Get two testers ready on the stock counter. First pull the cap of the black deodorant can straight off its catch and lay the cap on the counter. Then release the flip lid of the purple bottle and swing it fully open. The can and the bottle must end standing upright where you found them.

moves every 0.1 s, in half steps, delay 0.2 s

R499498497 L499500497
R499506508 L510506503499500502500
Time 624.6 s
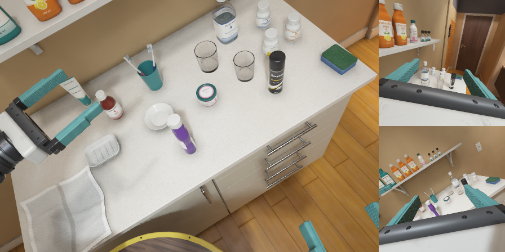C560 R533626273470507595591531527110e485567194 L423601332567507574573512432110e392572199

R498516525499498497500 L523516512496502505500
R497528547498496493500 L543528524491504510500
R497540566498494493500 L560538536487506513500
R500548578498494493500 L571546542487506515500
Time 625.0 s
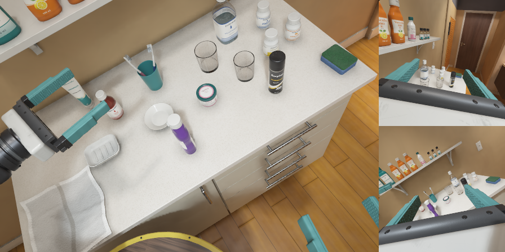C560 R533629278468508595592529528110e489566198 L428605335568512572571512431110e391571202

R500550584499494491500 L576548546485506514500
R498550584497494491500 L576548544484506516500
R496550583497492491493 L574550543486506517493
R499550582497494491500 L575548541486506517500
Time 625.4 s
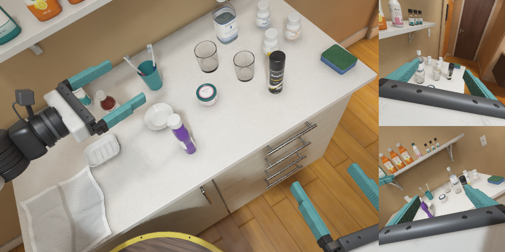C560 R533640297464512592592524533110e501567214 L445616345569528567566512426110e390567218

R498550584499494491487 L575548541484506516487
R499550582499494491500 L572548542485504514500
R501552582497494491495 L574548543487506515495
R498550584497494491500 L574548543486506517500
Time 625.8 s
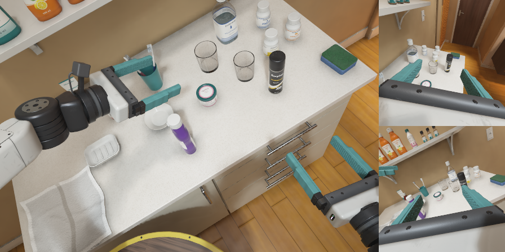C560 R533652316460516590591518537097e510571233 L462627355567544560562511422097e390565237

R498550584497494491495 L572548542486506517495
R501550582497494491500 L573548541484506516500
R498550584499494491495 L572548542484506516495
R498550584499494491500 L574548545486506517500
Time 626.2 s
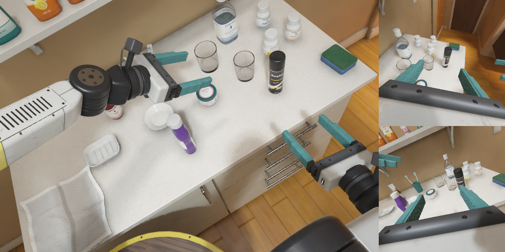C560 R533663335456522587590513542087e515578250 L479638365564558550556509418087e393567260

R499550582497494491500 L572548542486504517500
R501548582497494491500e506548573 L573548541487504515500
R500548584499494491500e504552573 L571548542487506515500
R498550584499494491500e503554568 L570548544484506516500
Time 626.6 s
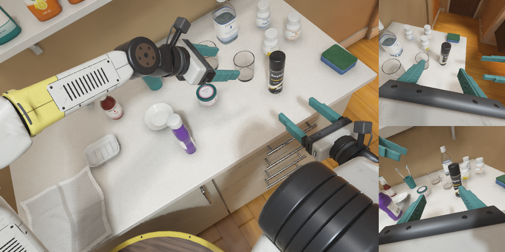C560 R533675354453526584588508547082e518588266 L496649375558571541551507415082e406574279

R498550584497496491497 L572546542484506516497
R499548580497496491497 L571544540487506515500
R500546578499494491497 L567542539487506515497
R498538565498496493500 L557536533490504511497
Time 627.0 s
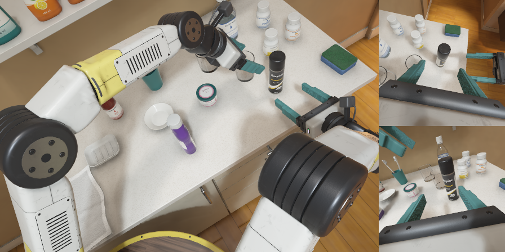C560 R533686373451531581586503551081e519600279 L512659385550582529546502411082e426587295

R500528546497498495500 L543526524493502508500
R498514525 L521510513
R499504508501500498500 L507502504
L498496499500500500500
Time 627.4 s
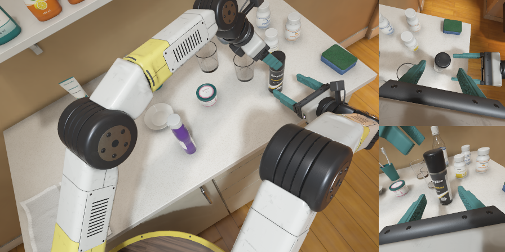C560 R533693384449534579584501554079e520608286 L522666391545587522544500410079e439600304

R497498497
hold
hold
hold
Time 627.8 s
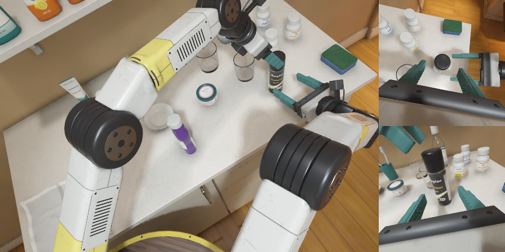C560 R533693384450534579584500554079e520609286 L522666391545587522544500410079e439601305

hold
R497496497 L495496496
L493496496
hold
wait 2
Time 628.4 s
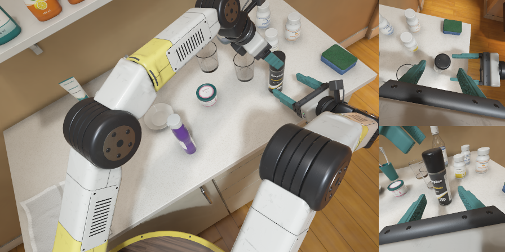C560 R533693384450534579584500554079e520608286 L521665391545587522544500410079e439600304

R487504513500500500497 L506514502500500500497
R477512531500500500492 L513530504500500500492
R469518545 L520542509
R467518550501500498489e481532534 L523546512501500498489
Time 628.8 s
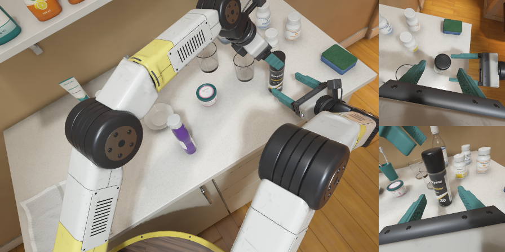C560 R531695387449534579584500554079e519610288 L523669391544587522544500410079e440603305

R469518545 L520540509
R477514532 L513530506
R489504515500502500500 L506514502
R494500504
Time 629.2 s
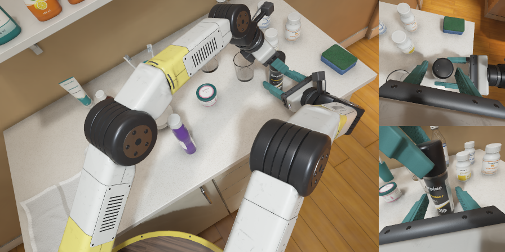C560 R525699397449534579584500554068e516615293 L528678394545587522544500410068e444609308

L499498497
R497498497500500500460 L499498497500500500460
R499498497500500500460 L497498497500500500460
R499498497500500500460 L496498499500500500460
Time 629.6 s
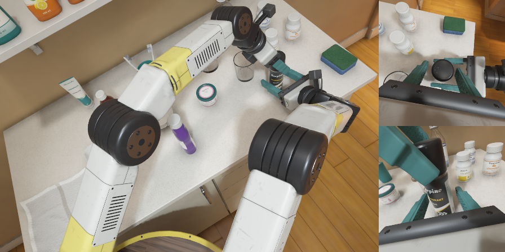C560 R524699397450534579584500554068e515616294 L529678394545587522544500410068e445610309

L496498499500500500460
R496498499500500500460 L497498497500500500460
R498498499501500498490 L497498497502500501490
R498498499501500498490 L497498497502500501490
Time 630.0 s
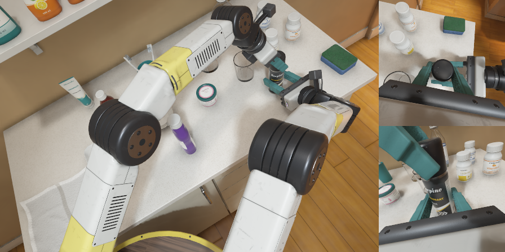C560 R524699397450534579584500554047e515616294 L528678394545587522544500410047e445610309

R498498499500500500490 L497490497500500500490
L497482497
R499498497 L497474497
L497466497
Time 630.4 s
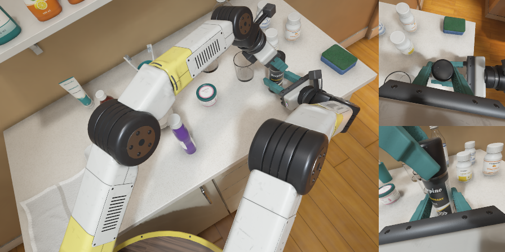C560 R524698398450534579584500554047e515615293 L528678394545587522544500410047e445609308

L497452497
L495452496
L497460497
L499468497
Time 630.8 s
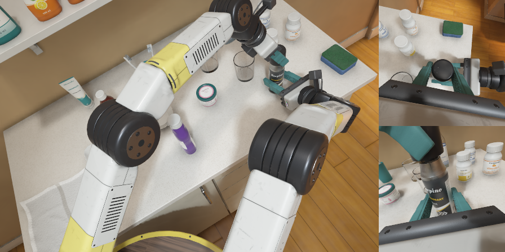C560 R524699397450534579584500554047e515616294 L528670394545587522544500410047e445609308

L499482497
hold
hold
hold
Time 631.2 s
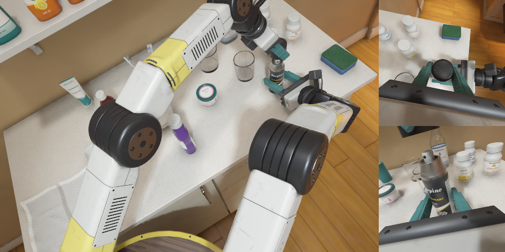C560 R524699397450534579584500554047e515616294 L529665394545587522544500410047e445609308

hold
R498498499500500500528 L490496492
L485492489
R497498497 L478490482
L473492479
L468494475
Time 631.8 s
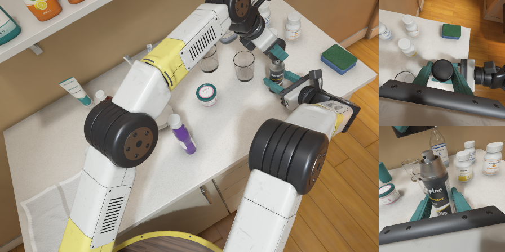C560 R524699398450534579584500554047e516616294 L527665393545587522544500410047e443605306

L462498473
L461506471
R499498496 L462514469
R508496482499502497500 L463524471
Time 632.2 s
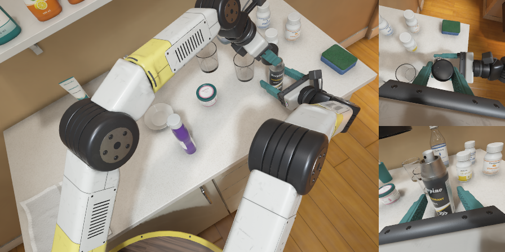C560 R524699397450534579584500554075e516616294 L520664388545586522544500410047e436595301

R521494463499504497500 L466530474
R529490436497504497500 L472536476
R529488417497504497500 L476540477
R514484406495504496500e499452464 L479542481
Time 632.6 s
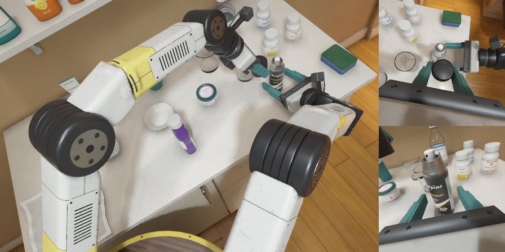C560 R527698392452536580585500552075e517611290 L513670382545587522544500410047e430590297

R495484399493502496500e487446462 L483544482
R470484404493500496500 L484544484
R451486411493498496500 L485546487
R434486420493496496500 L487548487
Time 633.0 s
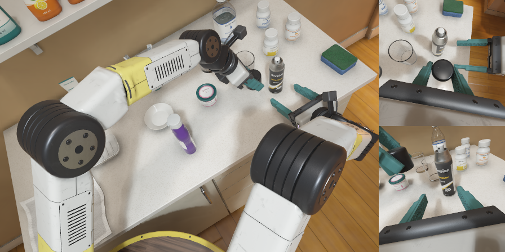C560 R529695371455540580587499549075e515598280 L509680378545587522544500410047e428589298

R422486428494496498500 L489548488e492514518
R413488438494494498500 L490548491e493516521
R409488445494494498500 L490548491
R404488452494494498500 L492546491
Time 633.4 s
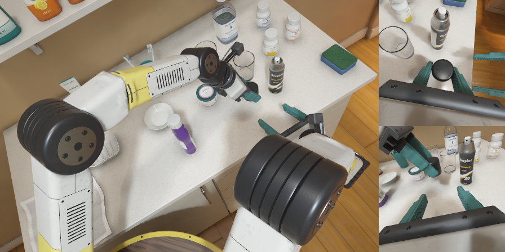C560 R515693355455544577586499551075e508586270 L507691376545587522544500410047e426591300

R401488455495494496500 L494542494
R401488462495496496500 L496536494
R400488465494496498500 L497530495
R400488470494496498500 L497522497
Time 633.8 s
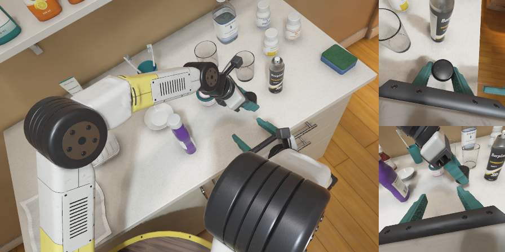C560 R495690345453548574584499554075e500578261 L505701375545587522544500410047e427594303

R399486474494496498500e457476469 L497518497
R402486477494498498500 L499514497
R408488480495498496500 L499514497
R429490485497500497500 L498512499
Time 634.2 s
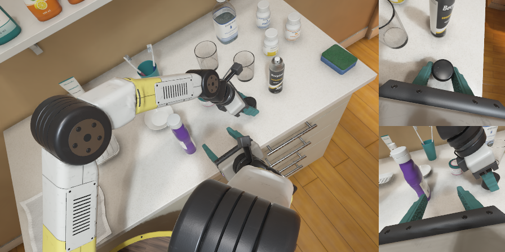C560 R473688339452552571583500556075e492572252 L505706374545587522544500410047e427596305

R451490490 L498510499500500500519
R474494496498500499500 L501506498
hold
R498498499
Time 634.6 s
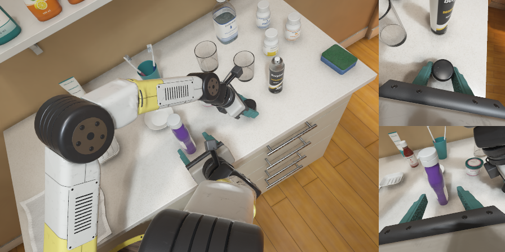C560 R459686336453554570583500556075e488570248 L505709374545587522544500410047e428597306

hold
hold
hold
hold
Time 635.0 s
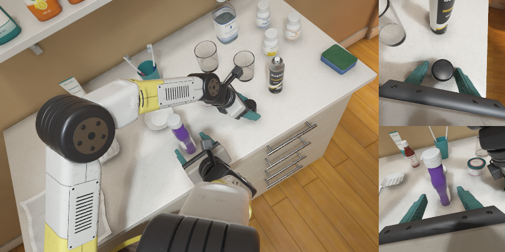C560 R459686336454555569583500556075e488570248 L505709374545587522544500410066e428597306

hold
hold
R501500498 L501498498
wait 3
L499478497
L499454497501500498500
L493426496504500493500
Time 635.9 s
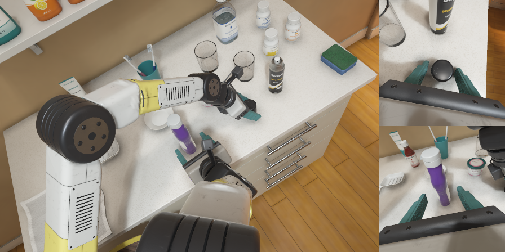C560 R459686337453555569583500556075e488570248 L505708374545587522544500410066e428596306

L486410491507500485500
L468406481509500480500
L450412471509502478492
L440418466511502478500
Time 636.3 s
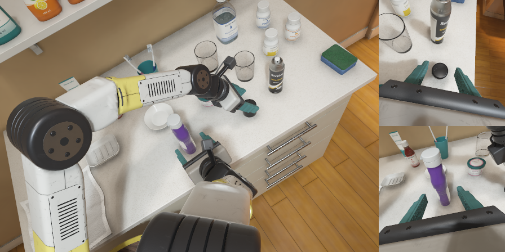C560 R459686336453555569583500556075e488570248 L502690372553581526544500410066e416587299

L435426462509500480479
L433434461508500482500
L431438461508502482484
L431444461507502483500e408486447
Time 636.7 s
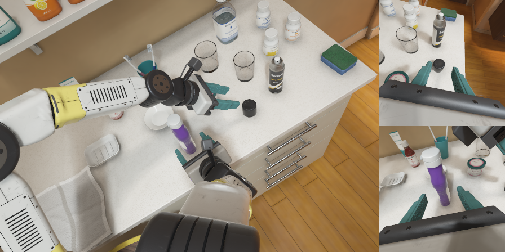C560 R459686336453555569583500556075e488570248 L488674365564570532544500410045e392579289

L431450461506502483487e427486439
L431456459506502483500e439486436
L427460459507500483500e456482427
R501498498 L424466456507500483488e494472416
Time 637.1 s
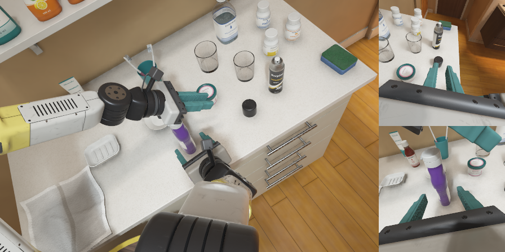C560 R459686336453555569583500556075e488570248 L473663356572560535544500410020e375576275

L421472453508502482500e532464414
L417480452509502478493
L414498453510502476500
L417520456511502478500
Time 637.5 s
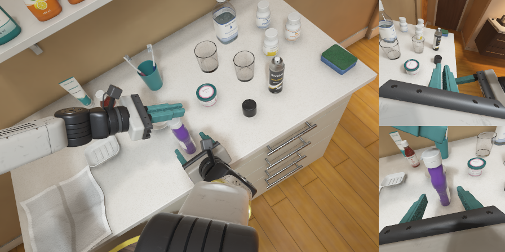C560 R459686336453555569583500556075e488570248 L455658346579548538544500410000e380568256

L435548466511502480500
L455562477508500482500
L475556486504500487500
L492538493504502495500
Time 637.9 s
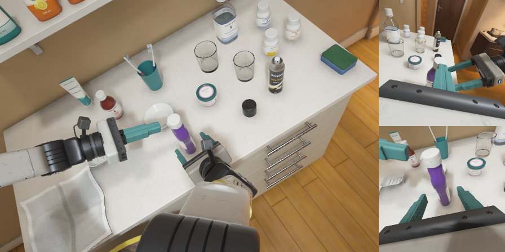C560 R459686337454555569583500556075e488570248 L441667340585532541544500410000e364575261

L499518496
L501504498500500500500
hold
L501498498
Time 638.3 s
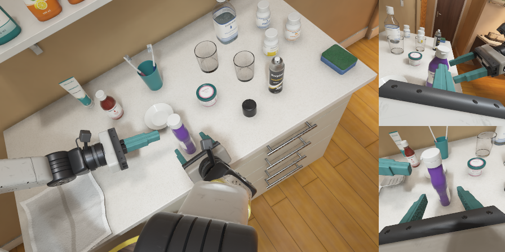C560 R459686337454555569583500556075e488570248 L439672339586529541543500410000e355581266

R499502502500500500497
R492510510 L506498500
R485520520 L511498504
R477530531502500501500 L513498506
R474534536502500501493 L514498509
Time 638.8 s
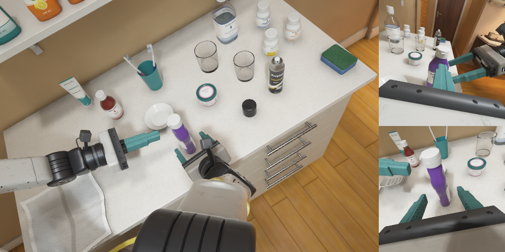C560 R458687338453555569583500556075e486572253 L440672339586529541543500410000e355581267

R473534538 L515498507500498500500
R476532534 L513498504
R482524524 L510498503
R489514515 L508498502
